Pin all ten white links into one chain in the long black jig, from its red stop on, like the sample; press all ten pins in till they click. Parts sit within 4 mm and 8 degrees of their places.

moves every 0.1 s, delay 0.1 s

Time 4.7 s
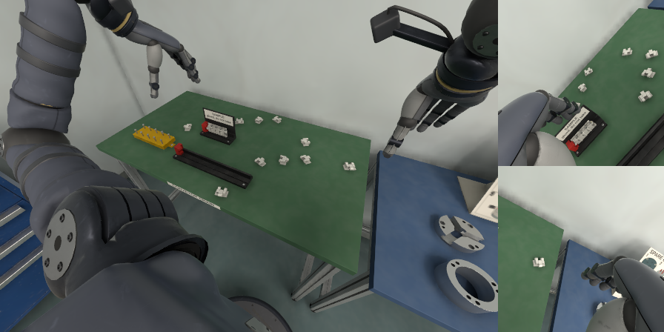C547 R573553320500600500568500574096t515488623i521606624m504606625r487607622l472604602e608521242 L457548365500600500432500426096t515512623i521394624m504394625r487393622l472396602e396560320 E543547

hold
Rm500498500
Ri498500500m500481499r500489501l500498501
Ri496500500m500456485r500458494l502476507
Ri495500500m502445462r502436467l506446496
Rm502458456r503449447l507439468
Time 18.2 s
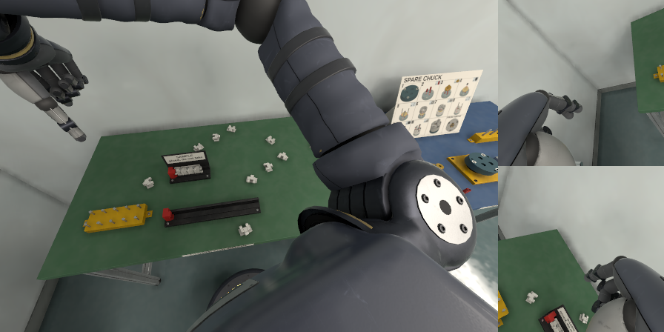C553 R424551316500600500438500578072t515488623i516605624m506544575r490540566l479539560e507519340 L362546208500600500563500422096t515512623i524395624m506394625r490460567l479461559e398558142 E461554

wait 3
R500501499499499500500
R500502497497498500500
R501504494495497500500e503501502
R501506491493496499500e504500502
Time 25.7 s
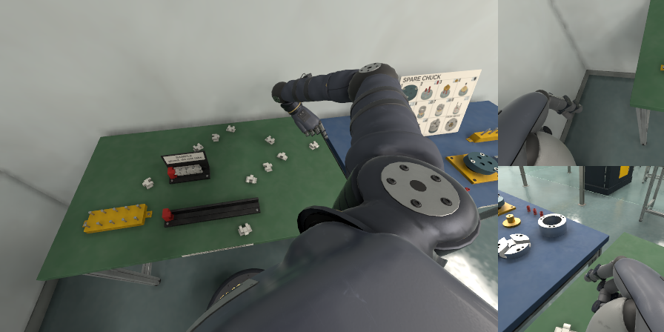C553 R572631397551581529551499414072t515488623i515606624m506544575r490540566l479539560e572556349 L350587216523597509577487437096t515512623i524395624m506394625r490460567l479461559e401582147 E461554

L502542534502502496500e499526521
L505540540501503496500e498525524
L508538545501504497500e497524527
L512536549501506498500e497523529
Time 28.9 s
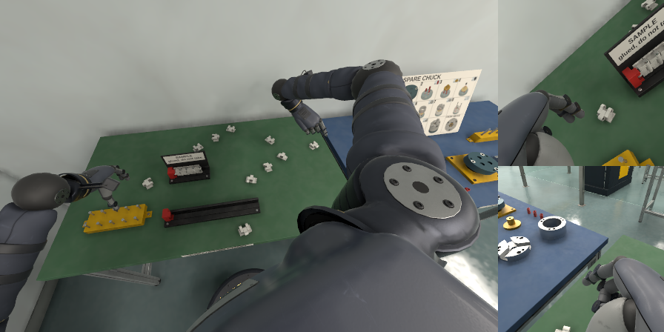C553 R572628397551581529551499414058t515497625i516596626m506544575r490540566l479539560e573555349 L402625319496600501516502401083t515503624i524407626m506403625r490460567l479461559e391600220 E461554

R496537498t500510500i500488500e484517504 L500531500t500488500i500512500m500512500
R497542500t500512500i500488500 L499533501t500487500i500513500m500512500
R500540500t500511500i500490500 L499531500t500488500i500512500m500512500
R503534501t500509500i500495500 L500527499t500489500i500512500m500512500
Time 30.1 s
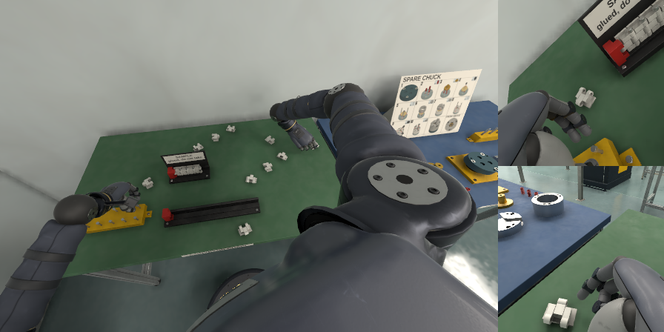C553 R572653397551581529550499413028t515517625i516576625m506544573r490540565l478539559e561568350 L402646319496600501516502401025t515473624i523434625m506433625r490460565l479461558e396607216 E461554

R501502500500499500500t500505500i499496500 Li500499500r500500501
R503506501500498500500 Li500499500
R505509502500498500500t500505500i500495500
R506509503t500505500i500495500
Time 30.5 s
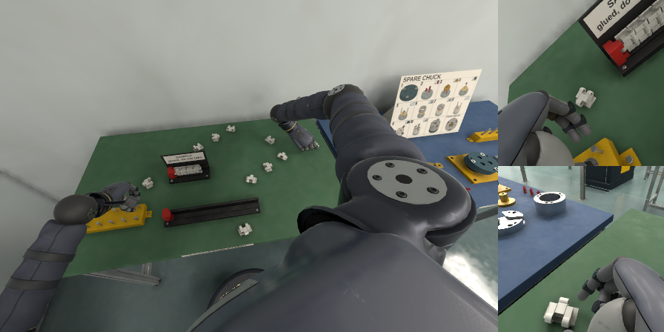C553 R573655397551581530551499414023t515521625i515573625m506544575r490540566l478539560e561569350 L402646319496600501516502401026t515474624i524433625m506433625r490460566l479461560e396607216 E461554

R506508503t500504500i500495500
R504506502t500504500i500495500
R501504501t500504500i500495500
Rt500505500i500495500
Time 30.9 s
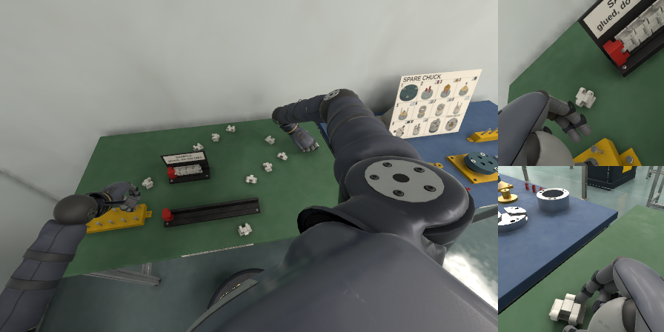C553 R575658398551581530552499414016t515525625i515568625m506544575r490540566l478539560e560572350 L402646319496600501516502401026t515474624i524433625m506433625r490460566l479461560e396607216 E461554

R500500500t500505500i500495500
Rt499500500i500494500
Ri500493500
Rt500503499i500497499
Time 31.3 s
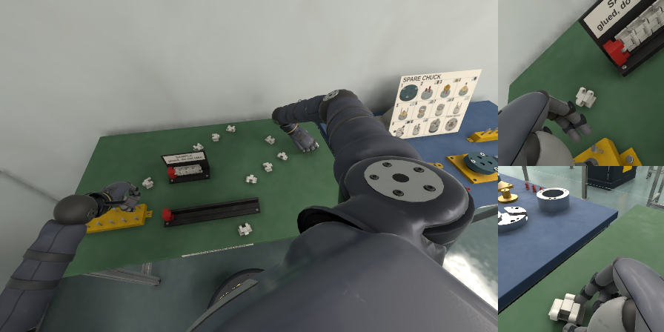C553 R575658399551581530552499414013t515526625i515564626m506544575r490540566l478539560e559572350 L402646319496600501516502401026t515474624i524433625m506433625r490460566l479461560e396607216 E461554

Rt501510498i501495498m500500499l501500499
Rt501515496i501493497m500500497r500500497l501500497
R500498500t501512497
R500494500t500507499i500495499m500500497r500500497
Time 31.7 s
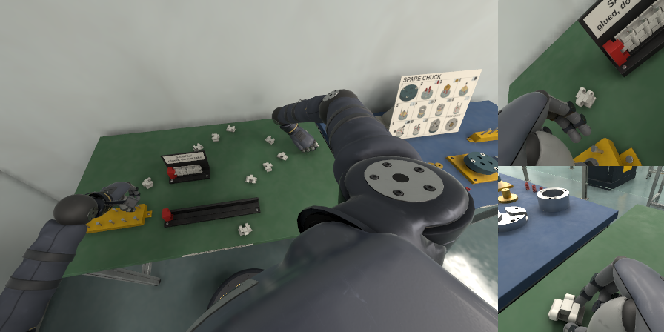C553 R575658399551581530552499414010t516529624i515563626m506544573r490540564l479539558e559572350 L402646319496600501516502401026t515474624i524433625m506433625r490460566l479461560e396607216 E461554

R501488500t500505499i501494498m500500497r500500497l500500498
R500480500m500500497l500501498
R500481500m500500497r500501498
R500490499
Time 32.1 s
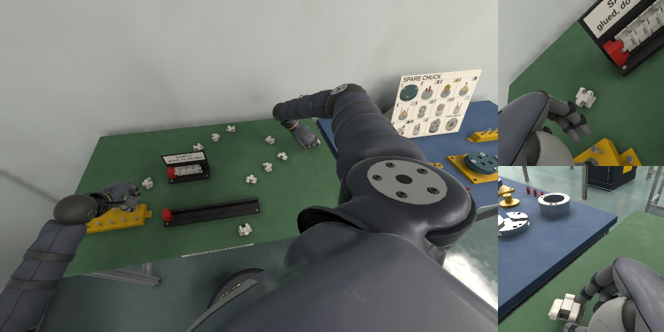C553 R575652399550581530552499414011t515528624i515564625m506544569r490540561l479540555e563569350 L402646319496600501516502401026t515474624i524433625m506433625r490460566l479461560e396607216 E461554

hold
hold
hold
R497491499498502502500 L501503500t500495500i500504500m501505500
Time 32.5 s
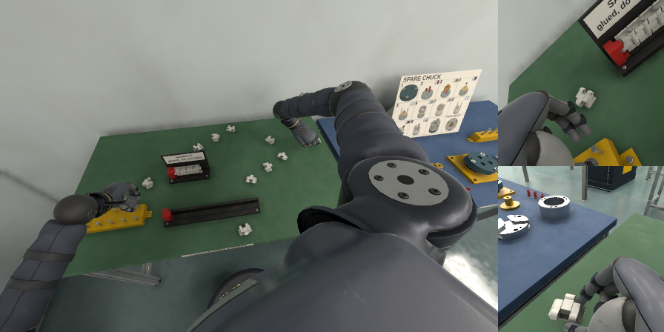C553 R576651398550581530552499414011t515528624i516564625m506544568r490540560l479540555e564567350 L402646319496600501516502401026t515474624i524433625m506433625r490460566l479461560e396607216 E461554

R493482496497505504500e504488501 L501507500500499500500
R482481488495510509500e505486501 L500510500t500495500i500505500m500505500
R472486480493514513500 L500510500t500496500i500505500m500505500
R465490476493516515500t501507498i501493498m500500499r500501499l500500499 L500508499t500496500i500505500m500505500
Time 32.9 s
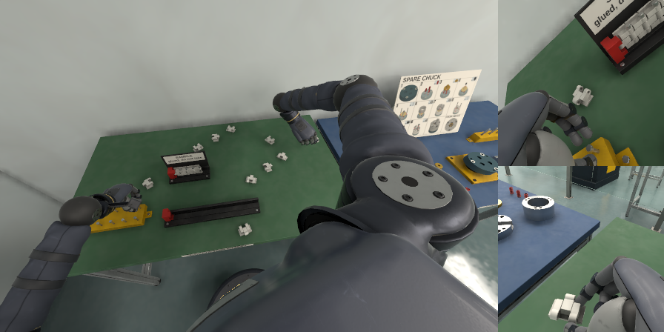C553 R570645395545587520543499410011t515528624i516564625m506544568r490540560l479540555e566563350 L402649319496600501517501401016t515469624i524437625m506438625r490460566l479461560e397608216 E461554

R463492474494517516500t501509498i501491498m500500498r500501498l500501498 L500505499t500496500i500505500m500505500
R463494473495517516500t501510498i501490498m500500497 Lt500496500i500505500m500506500
R463495472496517516500i501489498m500500497r500501498l500501498 Lt500496500i500505500m500506500
R462496471497517516500t501511497i502488496m500500497r500501498l500501498e516495495 L500500500t500496500i500505500m500506500
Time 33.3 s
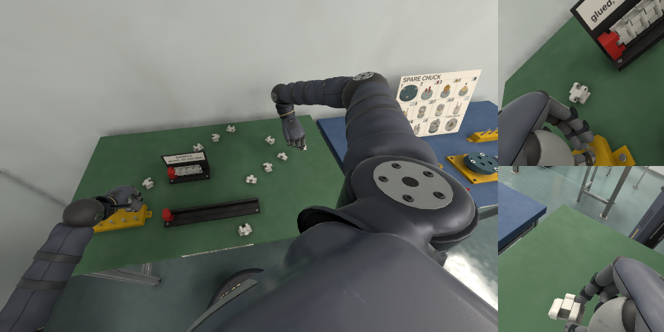C553 R553642383527596504520499402010t516529624i515564626m506544566r490541559l478541553e570561349 L402651319496600501517501401005t515464624i524443625m507445626r490460566l479461560e398608215 E461554

R460497470498517516500t501512497i502487496m500501498e517495494 Lt500499500i500505500
R459497469499518514500r499501498e516497494 Lt500496498i500501499m500502498
R459498469500519512500 Lt500493498i499501499m499502498r500500497l500500498
R458499468500519510500 Ll501500497
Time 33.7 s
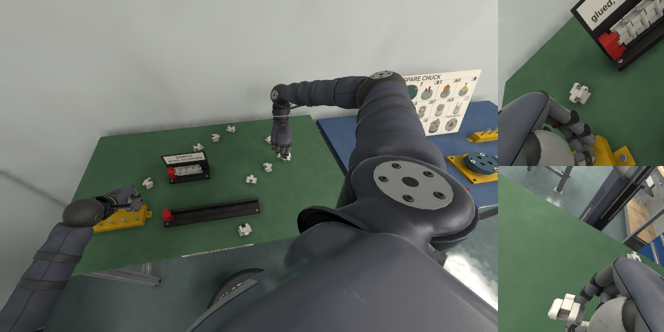C553 R535641370506600498495499400010t516529624i515563625m506545563r490543556l478542551e577560346 L402651319496600501517501401002t515463624i524446626m507448625r490460566l479461560e398608215 E461554

R458499468501519509500 L500499500t500493498i499504499m500504499r500500497
R457499468502519508500 L500496500r500500497l501499497
R457499468502519507500 L500491500t500496499m500503499
R457500467502519507500e506499497 L500486500r500499498
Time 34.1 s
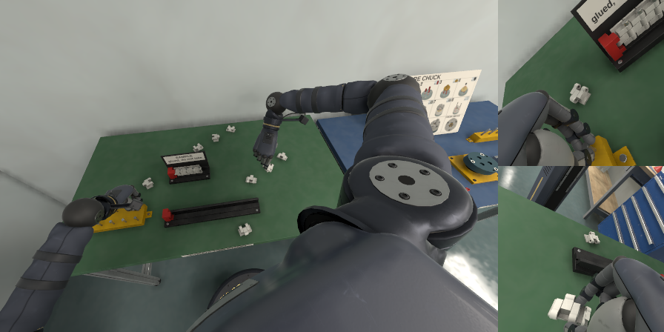C553 R517641357494600501468499405010t516529624i515563625m506545563r489543556l478542551e583560343 L402650319496600501517502401000t515462624i524446626m507449625r490460562l479460556e398608215 E461554

R457500467503519508500e506498497 L500483499l500499499
R457500467504519510500e505500497 L500478500t501494498r500499499
R459501467505519511500 L500476500
R461501468507518512500 L500485500t501495499i499503499m500501500
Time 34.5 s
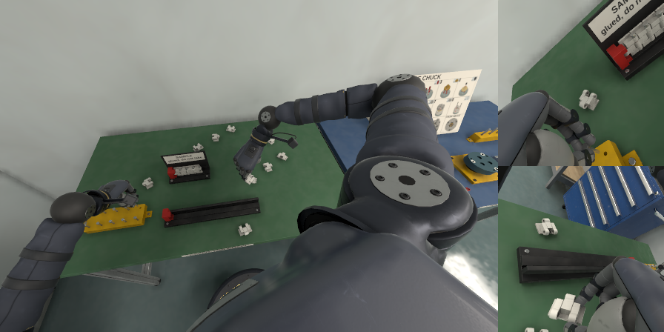C553 R498640344484598509444499417010t516529624i515563625m506545563r489543556l478542551e585559342 L402642319495600501517502401000t515462624i524446626m506449625r490459560l479459555e396606216 E461554

R463500470509517512500 L500495500
R469499475508513511500
R476499480507509509500 Lm500502499l500501500
R481501483506507508500
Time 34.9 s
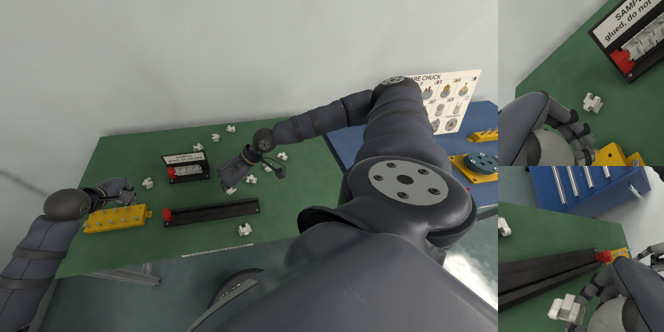C553 R484640333474593525428498431010t516529624i515563625m506545563r489543556l478542551e584561343 L402639319496600501517502401000t515462625i524446626m506448626r490459560l479459554e395605217 E461554

R483500484506507508500t500511497i502489497
R482500483507507508500t500510497i502490497e497528495
R480500483509508508500t500509498i501491498e498540490
R479500483510509508500t500507498i501492498r500500501
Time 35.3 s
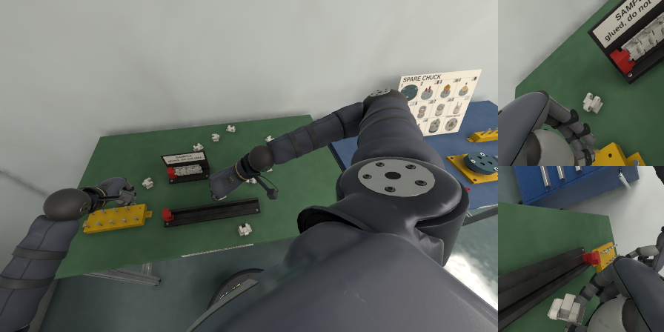C553 R475640326467587537421496439010t516529624i516563626m506545563r489543556l478542551e581568343 L402639319496600501517501401000t515462625i524446626m506449626r490459560l478460555e395605217 E461554

R477500482511510508500t500509498i501491497
R470501477514512510500t500510498i501489497
R465502474518514511500t500511497i501488496r500500499
R462502472519516511500t501512497
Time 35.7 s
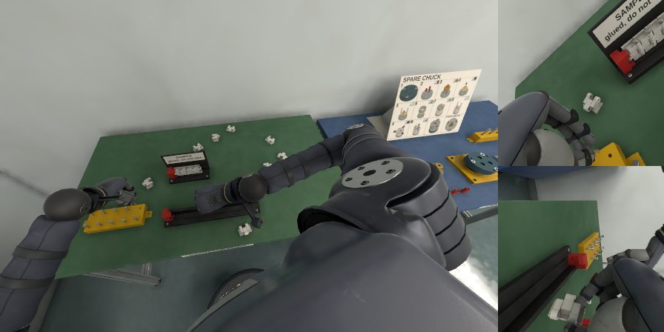C553 R464640318464574557413495451010t515529624i515563625m506545563r490543557l478542551e576589337 L402639319496600501517501401000t515462625i524446626m506449626r490459560l478460555e395605217 E461554

R463503473519516509500r500501499e452564459
R466508477517515507500
R473513484515512505500
R484516493510508502500
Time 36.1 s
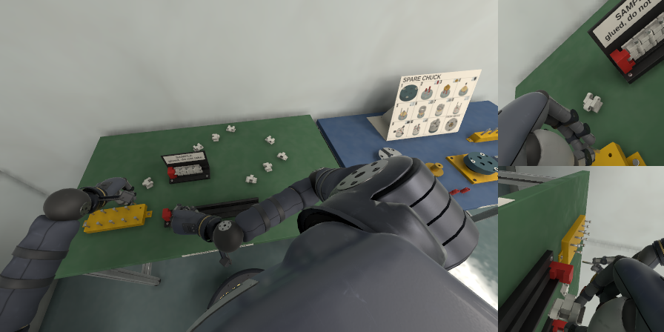C553 R450642310472553580405494471010t515529624i515563625m506545563r490543556l478542551e557615321 L402639319496600501517502401000t515462625i524446626m506449626r490459560l478460555e395605217 E461554

R494514500505504501500t501511497i502489497
R499508503t500508498i501492498
R500503501t500505499i501494499m500499501r500499501
Rm500499502r500499502l501499502
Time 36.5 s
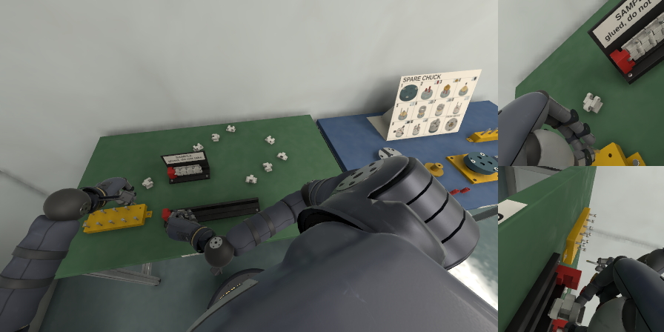C553 R447646309476546585403494476010t516529624i515563626m506545563r490543556l478542551e552621313 L402639319496600501517502401000t515462625i524446626m506449626r490459560l478460555e395605217 E461554

Rm500499503
R500500500501499499500r500499502
R500502502503498499500
R500503504504497499500
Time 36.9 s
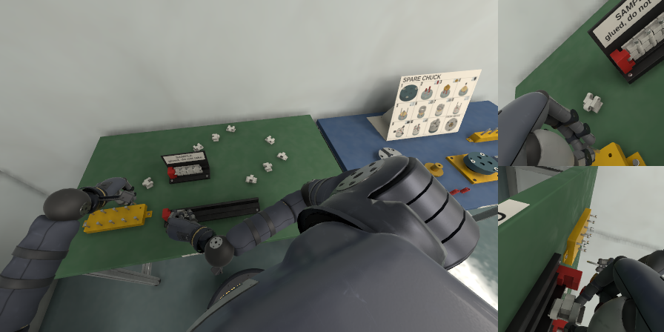C553 R447646310475546585403495475010t515529625i515564626m506544566r490542558l478541553e552621314 L402639319496600501517502401000t515462625i524446626m506449626r490459560l478460555e395605217 E461554

R499502506503498499500
R499501506
R499502504 Lt499495498m500501499
R500504501
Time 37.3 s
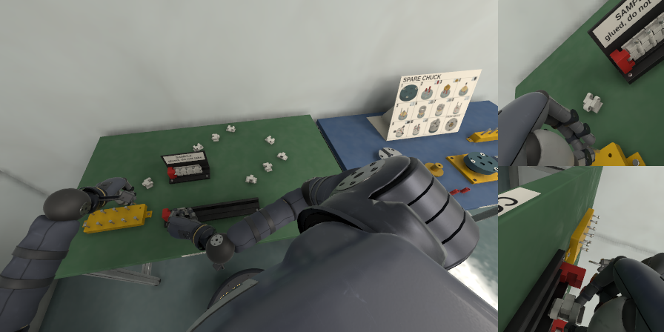C553 R446647312474543586404497473010t515529625i515564626m506544566r490541559l479541553e552620315 L402639319496600501517502401000t515462625i524446626m506449626r490459560l478460555e395605217 E461554

R500504500499500500500
R500504500498500499500
R500503501496500499500
R500502501495500500500
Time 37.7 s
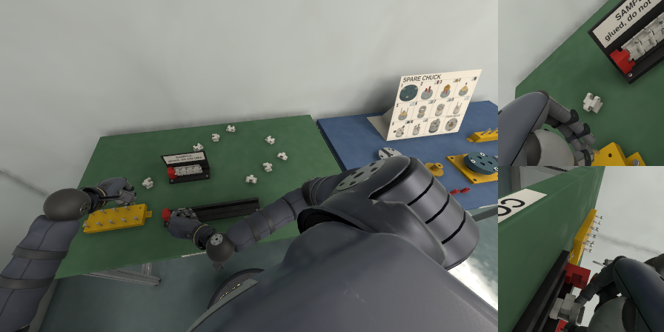C553 R446649312474545586404497473010t515529625i515564626m506544566r490541559l478541553e552620315 L402639319496600501517502401000t514462624i524446626m506448625r490459560l478460555e395605217 E461554

R500501501497500500500
hold
Lt501496499i499504499
hold
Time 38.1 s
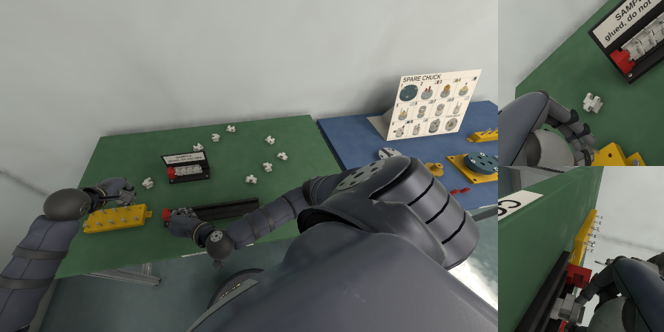C553 R446650312474548584404496473010t515529625i515564626m506544566r490541559l478541553e552619316 L402639319496600501517502401000t514462624i524446626m506448625r490459560l478460555e395605217 E461554

Rt500504499i500496499l500500501
Rt500501500i500499500l500500501
R500500499t500499500i500501500l500500499
Rt500497500i500502500l500500499
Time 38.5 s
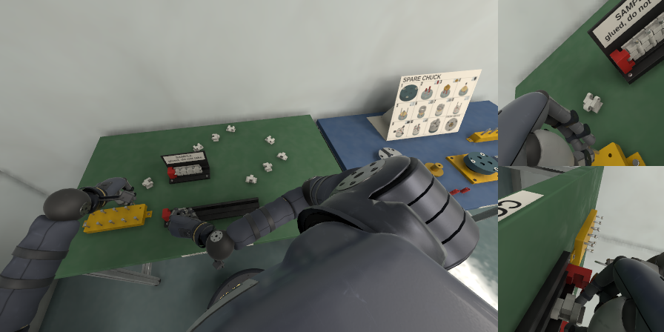C553 R446650312474548584404496473011t515528625i515565626m506544566r490541559l478541554e552619316 L402639319496600501517502401000t515462624i524446626m506448625r490459560l478460555e395605217 E461554

R501500499499497499500t500496500i500503500
R502500499496490497500t500495500i500506500m500500501r500500501l500500501e506487518
R503501499494484495500t500493500i500510499m500499503r500500502l501498503
R503504499493481495500t500495500i500509499m500498504r500500504l501498503
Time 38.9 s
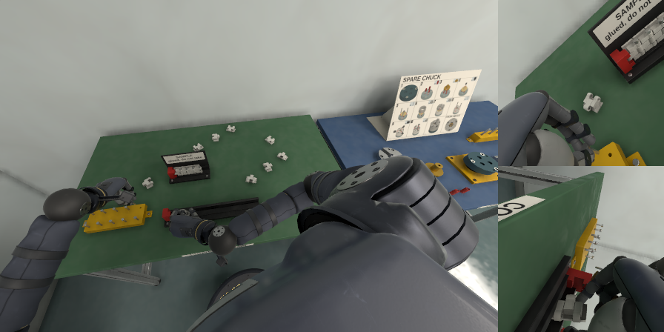C553 R447650311468552579407498464018t515523625i515570626m506544567r490541559l478541553e554617319 L402639319496600501517502401000t515462624i524446626m506448625r490459560l478460555e395605217 E461554

R503507498492480495500m500500506l501499503
R503508498493480494500i500501500r500500503l501499502
R502506499494482495500i500498500m500501503r500500502l500500502
R496503500496490497500i500497500m500500502r500500502l500500502
